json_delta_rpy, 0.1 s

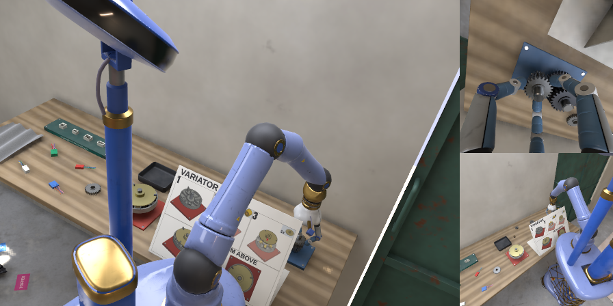R 534 79 74, -2 -1 -100, -34 94 0, 43, tips 0 -27 146, 28 17 147, -24 16 146. Base. Camera -357 -527 1130, 53 61 -59, 80 -58 12

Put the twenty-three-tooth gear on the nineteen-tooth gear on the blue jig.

{"arm": {"position": {"x": -0.9, "y": 0.1, "z": -3.0}, "grip": 0.20}}
